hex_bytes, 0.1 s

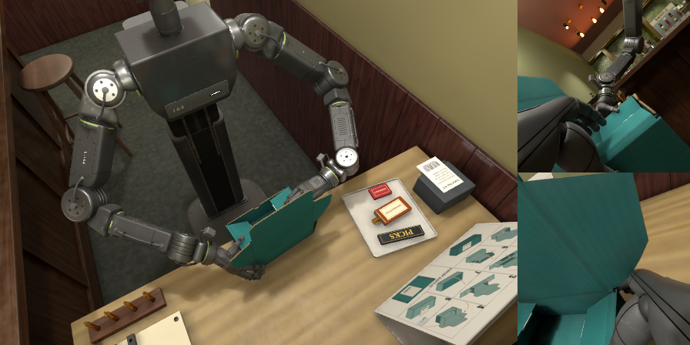R -110 902 373, 69 46 57, 45 34 -82, 81, tips -2 -11 101, 19 90 104, 3 101 103, -13 108 94, -29 98 78. L 18 889 512, -52 78 -35, 65 62 44, 64, tips 12 -1 105, 17 -77 105, 3 -77 105, -10 -78 102, -23 -77 91. Base. Camera 1818, -8 81 58, 99 10 0

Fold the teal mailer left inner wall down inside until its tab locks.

8008008008008008000498008008008008008008008008008008008008008008007F87FC83372D7FA80838A800800800800800800800800800800800800800800800800800800
